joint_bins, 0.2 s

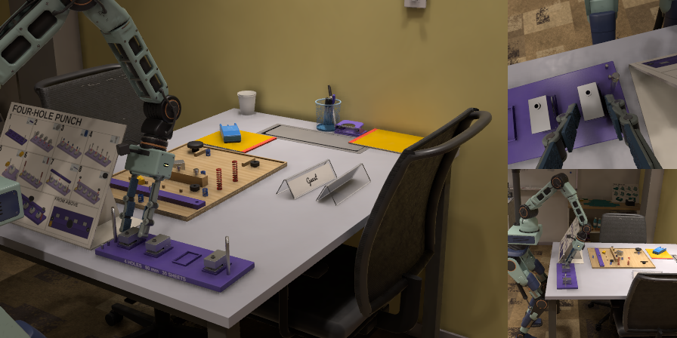R joints 30 43 11 111 -24 53 -8, 333 -179 54, -44 -5 -90, -11 99 0, 43. Torso joints 338. Base. Camera -712 -1403 762, 72 60 -34, 63 -78 -2

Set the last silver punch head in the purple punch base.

129 124 129 129 129 130 127 79 128 128 128 128
